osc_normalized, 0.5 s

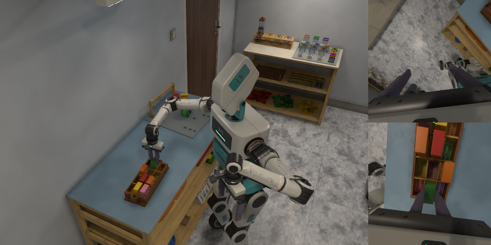R 450 -274 89, 0 0 -100, 68 -73 0, 29. L 330 399 376, 0 0 -100, 0 -100 0, 128. Base. Camera 830 1096 1481, -31 -73 -61, -91 41 -2

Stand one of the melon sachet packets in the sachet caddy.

[0.004, 0.003, -0.077, -0.010, -0.007, 0.000, 0.31, 0.000, 0.000, 0.000, 0.000, 0.000, 0.000, -1.00, 0.000, 0.000, 0.000]
